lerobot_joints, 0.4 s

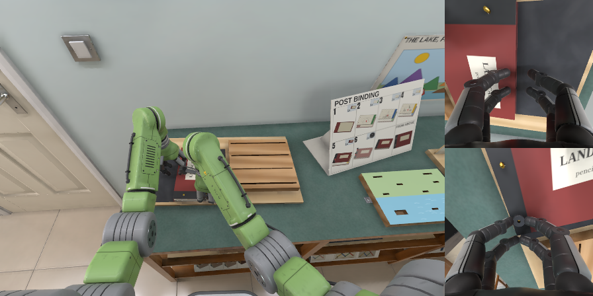R joints -33 4 40 71 105 162 155, 452 29 54, -2 -6 -100, 96 -28 0, 16, tips 18 -15 146, 18 17 146, -18 7 144, -18 -6 144. L joints 0 11 41 58 133 141 36, 567 169 49, 0 -13 -99, 3 99 -13, 28, tips 18 22 146, 18 -22 147, -18 -22 147, -18 21 147. Torso joints 687. Base. Camera 109 -1 729, 63 -2 -78, -2 -100 0
{"right_j1.pos": -32.7, "right_j2.pos": 3.9, "right_j3.pos": 40.1, "right_j4.pos": 71.0, "right_j5.pos": 104.6, "right_j6.pos": 162.4, "right_j7.pos": 155.2, "right_grip.pos": 13, "right_thumb_x.pos": 18.1, "right_thumb_y.pos": -15.4, "right_thumb_z.pos": 146.4, "right_index_x.pos": 18.4, "right_index_y.pos": 16.6, "right_index_z.pos": 146.5, "right_middle_x.pos": -18.4, "right_middle_y.pos": 6.7, "right_middle_z.pos": 143.6, "right_ring_x.pos": -18.4, "right_ring_y.pos": -6.3, "right_ring_z.pos": 143.6, "left_j1.pos": 0.4, "left_j2.pos": 10.7, "left_j3.pos": 41.1, "left_j4.pos": 57.6, "left_j5.pos": 133.2, "left_j6.pos": 140.7, "left_j7.pos": 35.7, "left_grip.pos": 22, "left_thumb_x.pos": 18.3, "left_thumb_y.pos": 21.7, "left_thumb_z.pos": 146.4, "left_index_x.pos": 18.4, "left_index_y.pos": -22.4, "left_index_z.pos": 146.8, "left_middle_x.pos": -18.4, "left_middle_y.pos": -22.0, "left_middle_z.pos": 146.7, "left_ring_x.pos": -18.4, "left_ring_y.pos": 21.5, "left_ring_z.pos": 146.7, "t1.pos": 687.3, "forward.pos": 0.0, "left.pos": 0.0, "turn_left.pos": 0.0}

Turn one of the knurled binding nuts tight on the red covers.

{"right_j1.pos": -32.7, "right_j2.pos": 3.8, "right_j3.pos": 40.8, "right_j4.pos": 70.3, "right_j5.pos": 104.6, "right_j6.pos": 162.3, "right_j7.pos": 153.7, "right_grip.pos": 15, "right_thumb_x.pos": 18.0, "right_thumb_y.pos": -17.5, "right_thumb_z.pos": 146.5, "right_index_x.pos": 18.4, "right_index_y.pos": 18.0, "right_index_z.pos": 146.5, "right_middle_x.pos": -18.4, "right_middle_y.pos": 7.7, "right_middle_z.pos": 143.6, "right_ring_x.pos": -18.4, "right_ring_y.pos": -8.3, "right_ring_z.pos": 144.1, "left_j1.pos": 0.3, "left_j2.pos": 10.6, "left_j3.pos": 40.9, "left_j4.pos": 57.6, "left_j5.pos": 133.2, "left_j6.pos": 140.5, "left_j7.pos": 35.8, "left_grip.pos": 22, "left_thumb_x.pos": 18.3, "left_thumb_y.pos": 21.7, "left_thumb_z.pos": 146.4, "left_index_x.pos": 18.4, "left_index_y.pos": -21.5, "left_index_z.pos": 146.9, "left_middle_x.pos": -18.4, "left_middle_y.pos": -22.6, "left_middle_z.pos": 146.8, "left_ring_x.pos": -18.4, "left_ring_y.pos": 21.8, "left_ring_z.pos": 146.8, "t1.pos": 687.2, "forward.pos": 0.1, "left.pos": 0.1, "turn_left.pos": 0.0}
